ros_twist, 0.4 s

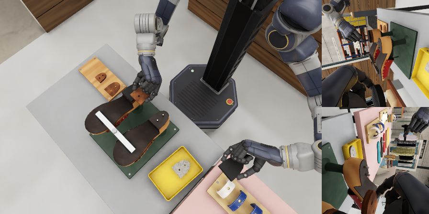R 505 -21 229, 77 1 -64, -1 100 -1, 33, tips 16 15 124, 16 80 126, 6 45 63, -10 43 56, -22 42 50. L 484 365 269, 83 -10 -54, 12 99 0, 33, tips 15 -14 124, 15 -78 125, 7 -45 62, -10 -43 56, -22 -42 51. Base. Camera 667 263 949, -23 -26 -94, -71 70 -2

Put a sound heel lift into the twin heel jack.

right_twist: {linear: {x: 0.009, y: 0.208, z: -0.020}, angular: {x: 0.00, y: 0.00, z: 0.00}}
right_gripper: {position: 0.017}
right_thumb: {thumb_x: 0.000, thumb_y: 0.000, thumb_z: 0.000}
right_index: {index_x: 0.000, index_y: 0.000, index_z: 0.000}
right_middle: {middle_x: 0.000, middle_y: 0.000, middle_z: 0.000}
right_ring: {ring_x: 0.000, ring_y: 0.000, ring_z: 0.000}
right_little: {little_x: 0.000, little_y: 0.000, little_z: 0.000}
left_twist: {linear: {x: 0.000, y: 0.000, z: 0.000}, angular: {x: 0.00, y: 0.00, z: 0.00}}
left_gripper: {position: 0.018}
left_thumb: {thumb_x: 0.000, thumb_y: 0.000, thumb_z: 0.000}
left_index: {index_x: 0.000, index_y: 0.000, index_z: 0.000}
left_middle: {middle_x: 0.000, middle_y: 0.000, middle_z: 0.000}
left_ring: {ring_x: 0.000, ring_y: 0.000, ring_z: 0.000}
left_little: {little_x: 0.000, little_y: 0.000, little_z: 0.000}
cmd_vel: {linear: {x: 0.000, y: 0.000}, angular: {z: 0.000}}
